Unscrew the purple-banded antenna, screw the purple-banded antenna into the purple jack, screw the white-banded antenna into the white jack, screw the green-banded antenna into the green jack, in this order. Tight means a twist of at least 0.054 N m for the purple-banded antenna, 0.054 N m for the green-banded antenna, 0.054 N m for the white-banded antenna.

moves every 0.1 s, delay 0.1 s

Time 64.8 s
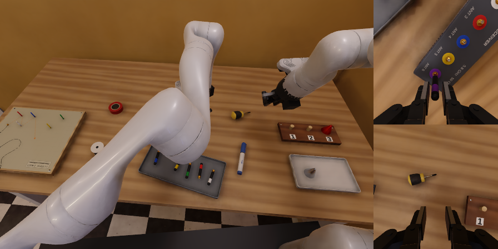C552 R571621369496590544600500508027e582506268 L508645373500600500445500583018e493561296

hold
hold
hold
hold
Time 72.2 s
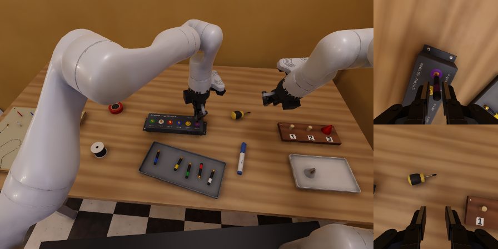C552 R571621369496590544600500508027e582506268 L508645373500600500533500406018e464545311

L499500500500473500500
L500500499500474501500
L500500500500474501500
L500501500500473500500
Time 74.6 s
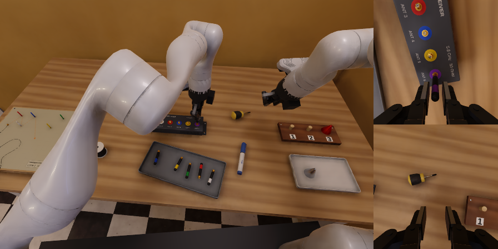C552 R571621369496590544600500508027e582506268 L508645373500600500519500598018e480549301

L499500500499473500500e511508496
L500500500499472500500e516512493
L500501500500470500500e519516492
L501501500500469500500e521519492
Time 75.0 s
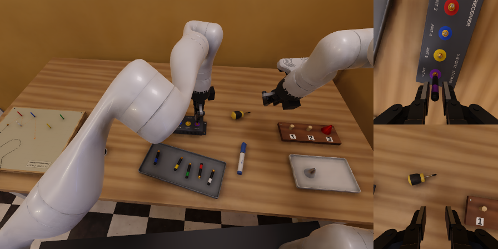C552 R571621369496590544600500508027e582506268 L508645373500600500475500597018e486554299

L500500500500472500500e518518494
L500500500500484500500e510511497
hold
hold
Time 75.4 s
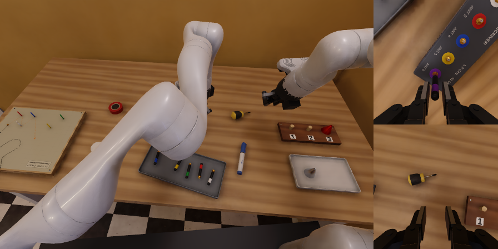C552 R571621369496590544600500508027e582506268 L508645373500600500445500583018e491559297

L500500501500500500488
hold
hold
hold
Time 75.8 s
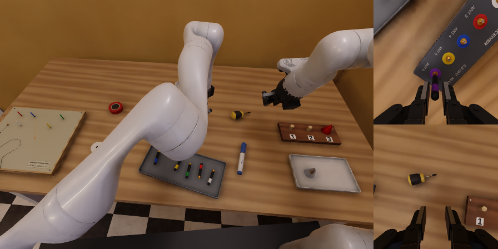C552 R571621369496590544600500508027e582506268 L508645373500600500445500583018e491559297

hold
hold
hold
hold
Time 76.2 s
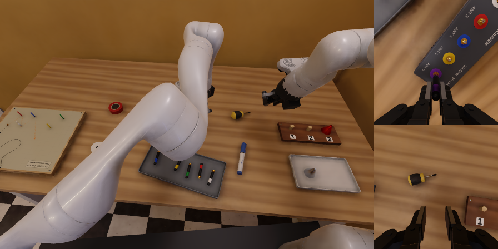C552 R571621369496590544600500508027e582506268 L508645373500600500445500583009e491559297

L499500501500503500500
L499500500500515500500e491490503
L499500500500527500500e483482506
L499500500500532500500e479481508
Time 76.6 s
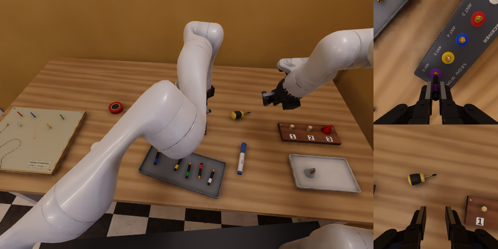C552 R571621369496590544600500508027e582506268 L508645373500600500459500591009e487555298

L499500501500533500500e478482510
L499500501500534500500e477484511
L499500501500534500500e476486513
L499500501500534500500e475488514
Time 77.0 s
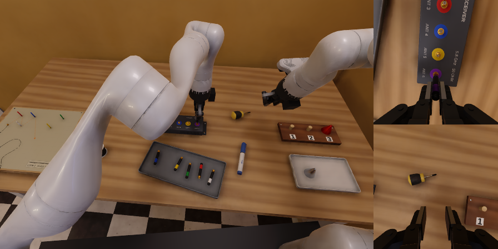C552 R571621369496589544600500508027e582506268 L508645373500600500504500600009e480550302

L499500501500535500500e474490515
L499500501500535499500e474492516
L499500501500533499500e476495515
L499500501500529500500e478497515
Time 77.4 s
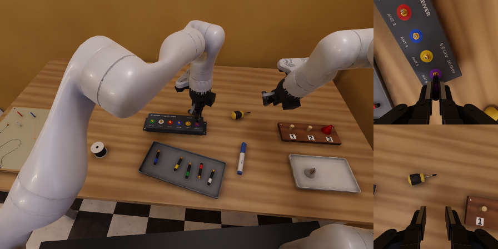C552 R571621369496589544600500508027e582506268 L508645373499600500555500583009e469545308

L499500501500527500500e480499515
L499500501499527499500e483500512
L499500501499527499500e488501509
L499500501500527500500
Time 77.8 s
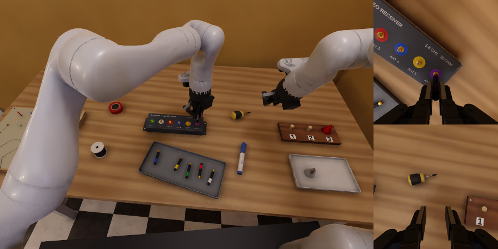C552 R571621369496589544600500508027e582506268 L508645373499600500586500551009e461545314

L499500501500526500500
L499500501500526500500
L499500501500527500500
L499500501500527500500
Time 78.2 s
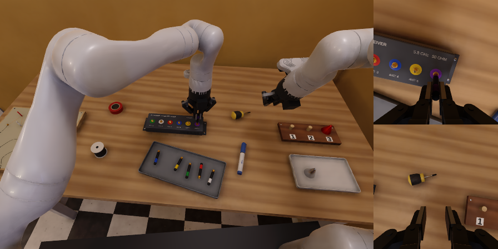C552 R571621369496589544600500508027e582506268 L508645373500600500599500511009e458545316

L499500501500527500500
L500500501500527500500
L500500501500526500500
L500500501500526500500
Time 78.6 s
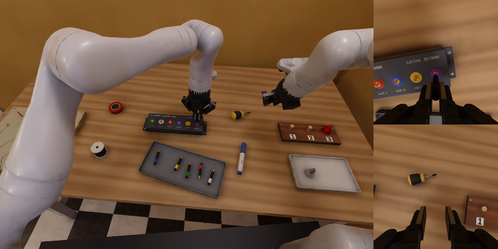C552 R571621369496590544600500508027e582506268 L508645373500600500595500469009e456545317

L500500501500527500500
L500500501500527500500
L500500501500527500500
L500500501500527500500
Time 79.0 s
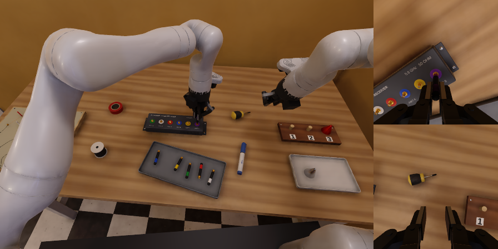C552 R571621369496590544600500508027e582506268 L508645373500600500574500433009e454546319

L500500501500527500500
L500500501500527500500
L500500501500527500500
L500500501500527500500
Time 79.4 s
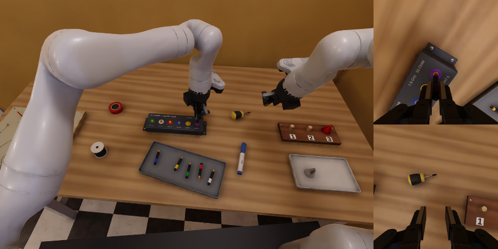C552 R571621369496590544600500508027e582506268 L508645373500600500539500408009e452547321

L500500501500527500500
L500500501500526500500
L500500501500526500500
L500500501500527500500
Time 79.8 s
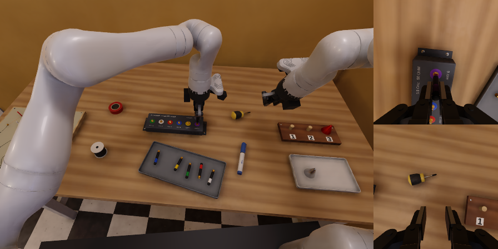C552 R571621369496590544600500508027e582506268 L508645373500600500498500400009e449548323

L500500501500527500500
L500500501500527500500
L500500501500527500500
L500500500500527500500e493507508
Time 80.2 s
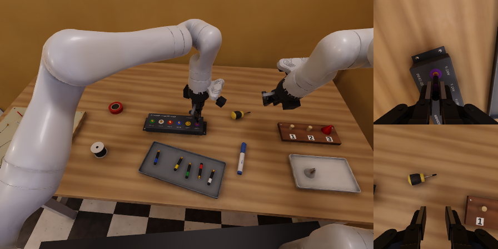C552 R571621369496590544600500508027e582506268 L508645373500600500456500410009e448549325

L500500500500527500500e489511512
L500500500500528500500e488514514
L500500500500529500500e487517516
L500500500500530500500e488519516
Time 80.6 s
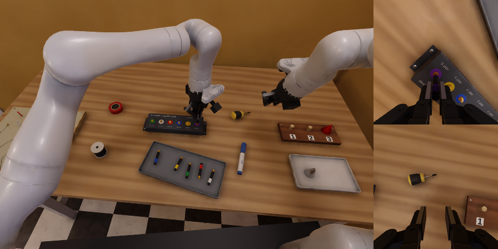C552 R571621369496589544600500508027e582506268 L508645373500600500423500437009e443554330

L500500500500527500509e490518514
L500500500500516500500e495512508
Le499504503
hold
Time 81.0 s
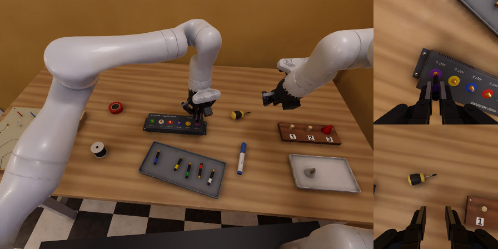C552 R571621369496589544600500508027e582506268 L508645373500600500405500470009e439561335

hold
hold
L500500500499497500500
L500500500499485500500e505490493
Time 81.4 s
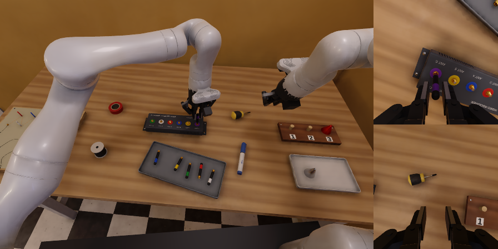C552 R571621369496590544600500508027e582506268 L508645373500600500405500470018e439561335

L500501500500474500500e510481486
L502499499501470500500e512480484
L500499500500468500500e513481483
L499500500500466500500e515482482
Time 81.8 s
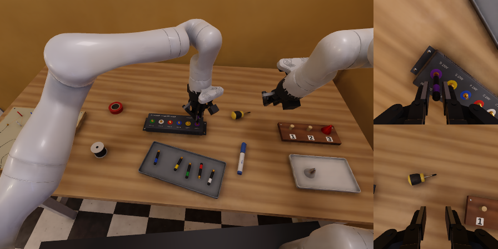C552 R571621369496590544600500508027e582506268 L508645373500600500420500440018e443555330

L500500500500466500500e516484482
L501499499500466500500e518486481
L500499500500465500500e519487480
L500500500500465500500e520490480
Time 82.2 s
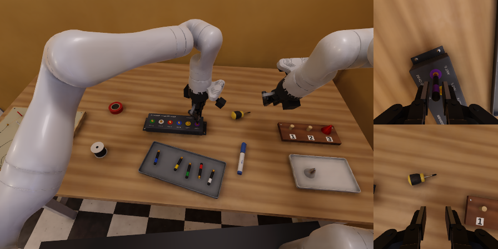C552 R571621369496590544600500508027e582506268 L508645373500600500462500407018e451548322

L500500501501465500500e522492481
L500500500501464500500e523494481
L499499500500464500500e524497481
L499500501500467500500e522500484
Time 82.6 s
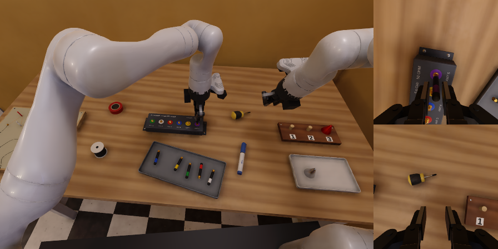C552 R571621369496590544600500508027e582506268 L508645373500600500517500401018e460544314

L500500501500471500500e515501489
L500500500500473501500e509501494
L499501500500473501500
L500501499500473500500
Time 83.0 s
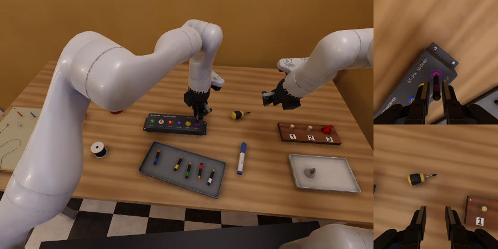C552 R571621369496590544600500508027e582506268 L508645373500600500561500421018e467545309

L500500500500473500500
L500500500500473500500
L500501500500473501500
L500501500500473501500
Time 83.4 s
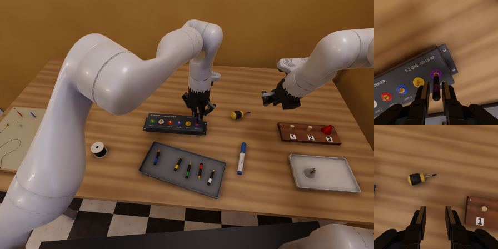C552 R571621369496590544600500508027e582506268 L508645373500600500588500453018e469545307

L500500501501473500500
L500499500501473500500
L501500499500474500500
L500500500500473500500
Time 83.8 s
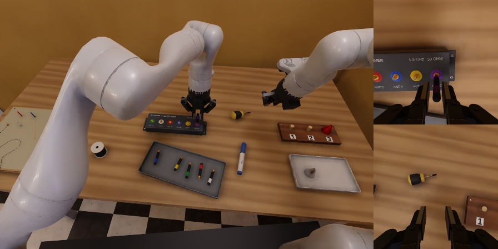C552 R571621369496590544600500508027e582506268 L508645373500600500600500494018e472546306

L498501501500473500500
L500500499500474500500
L501500500500473500500
L500500500500473500500
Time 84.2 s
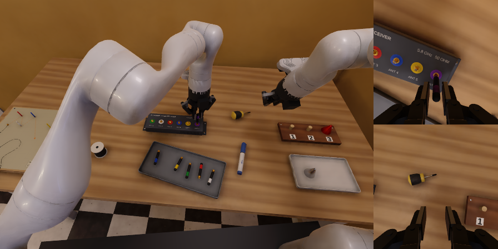C552 R571621369496590544600500508027e582506268 L508645373500600500593500536018e474546304

L499500500500473500500e508504496
L501500499499473500500
L501500500500473500500
L499500501500473500500
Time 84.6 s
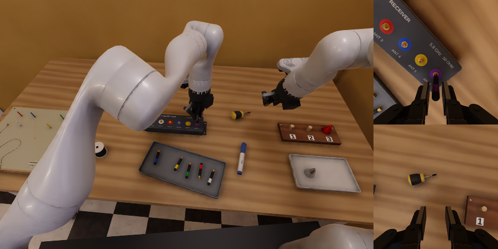C552 R571621369496590544600500508027e582506268 L508645373500600500570500571018e477548303

L500500500500473500500
L500501500500473500500
L500501499500474500500
L499500500500473500500
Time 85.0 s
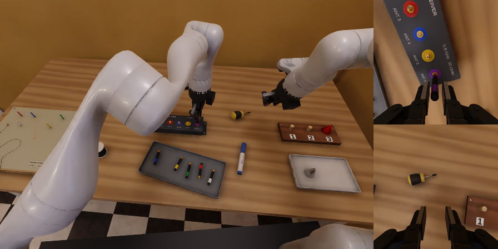C552 R571621369496590544600500508027e582506268 L508645373500600500534500594018e480549302

L500500500500473500500e512509495
L500500500499473500500e518515493
L501501500499472500500e519517493
L500500501500471500500e519517493
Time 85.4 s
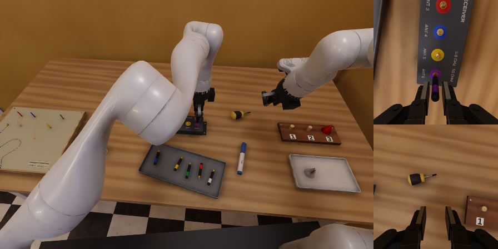C552 R571621369496590544600500508027e582506268 L508645373500600500492500600018e485553299

L500500500500470500500e519520493
L500500500500472500500e517520495
L500500500500483500500e509512498
hold
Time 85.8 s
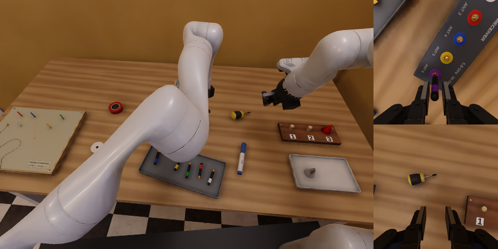C552 R571621369496590544600500508027e582506268 L508645373500600500449500586018e493561296

hold
L500501500500500500488
hold
hold
hold
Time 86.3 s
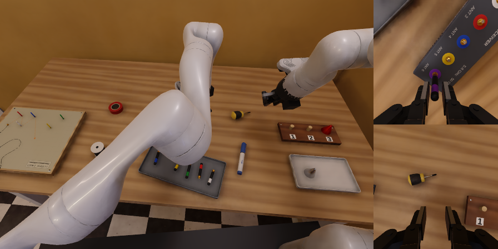C552 R571621369496590544600500508027e582506268 L508645373500600500445500583018e493562296

hold
hold
hold
hold
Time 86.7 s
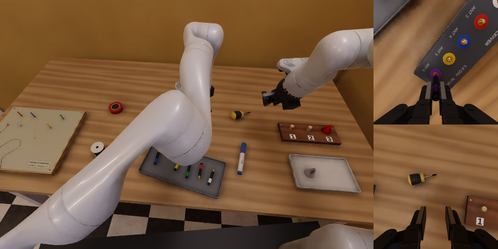C552 R571621369496590544600500508027e582506268 L508645373500600500445500583008e494562296

hold
L499500501500514500500e492491503
L499500501500527500500e484482506
L499500501500531500500e481480507
L499500501500532500500e480481508
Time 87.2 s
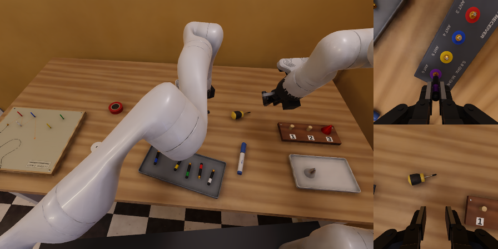C552 R571621369496589544600500508027e582506268 L508645373500600500463500593008e490558297

L499500501500532500500e479482509
L499500501500533500500e477483511
L499500501500534500500e476485512
L499500501500534500500e475487513
